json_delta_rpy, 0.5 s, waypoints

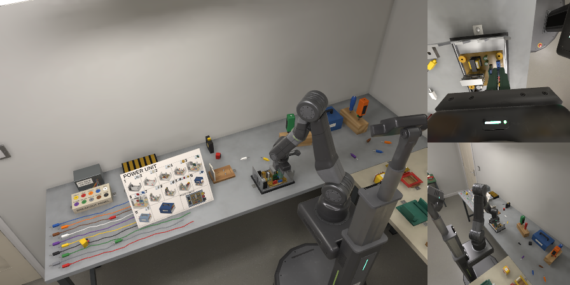R 354 127 70, 0 0 -100, -100 0 0, 4. Base. Camera -724 793 1470, 71 -20 -67, -34 -94 -8

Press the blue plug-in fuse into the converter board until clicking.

{"arm": {"position": {"x": -0.2, "y": 0.2, "z": -12.4}, "rotation": {"roll": 0.1, "pitch": -0.2, "yaw": 0.0}, "grip": 0.00}, "base": {"forward": 0.0, "left": 0.1, "turn_left": 0.0}}
